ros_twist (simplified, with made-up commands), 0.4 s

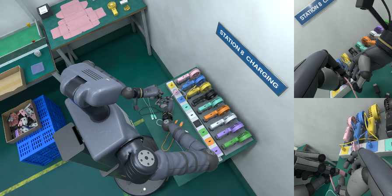R 381 125 110, -9 95 -31, 97 2 -22, 11, tips 17 29 106, 17 66 108, 7 43 74, -10 40 66, -22 39 60. L 376 114 150, 44 -22 -87, -81 33 -49, 0, tips 9 -41 124, 18 -45 123, 6 -44 66, -10 -41 59, -22 -41 54. Base. Camera 118 -368 1224, 15 44 -88, 82 -55 -14

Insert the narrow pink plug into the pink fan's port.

right_twist: {linear: {x: -0.003, y: 0.011, z: -0.003}, angular: {x: 0.00, y: 0.00, z: 0.00}}
right_gripper: {position: 0.008}
right_thumb: {thumb_x: 0.000, thumb_y: 0.007, thumb_z: -0.001}
right_index: {index_x: 0.001, index_y: -0.004, index_z: -0.002}
right_middle: {middle_x: 0.000, middle_y: 0.000, middle_z: 0.000}
right_ring: {ring_x: 0.000, ring_y: 0.000, ring_z: 0.000}
right_little: {little_x: 0.002, little_y: 0.000, little_z: -0.003}
left_twist: {linear: {x: 0.000, y: 0.000, z: 0.000}, angular: {x: 0.00, y: 0.00, z: 0.00}}
left_gripper: {position: 0.000}
left_thumb: {thumb_x: 0.000, thumb_y: 0.000, thumb_z: 0.000}
left_index: {index_x: 0.000, index_y: 0.000, index_z: 0.000}
left_middle: {middle_x: 0.000, middle_y: 0.000, middle_z: 0.000}
left_ring: {ring_x: 0.000, ring_y: 0.000, ring_z: 0.000}
left_little: {little_x: 0.000, little_y: 0.000, little_z: 0.000}
cmd_vel: {linear: {x: 0.000, y: 0.000}, angular: {z: 0.000}}
